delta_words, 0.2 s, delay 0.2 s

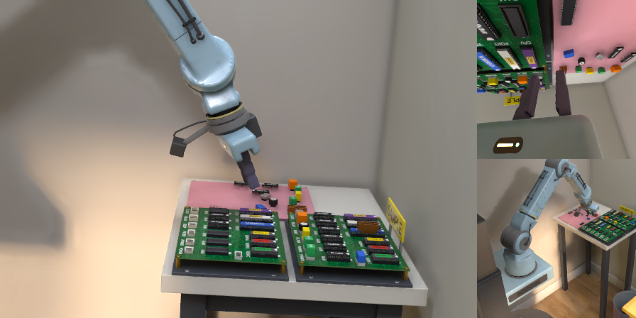R 37 345 1261, 38 92 9, -24 0 97, 26. Camera 416, 2 24 97, 100 -6 0

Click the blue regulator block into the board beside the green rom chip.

R right 15 down 33 away 38 tipaway 3 ccw 6 tipright 11
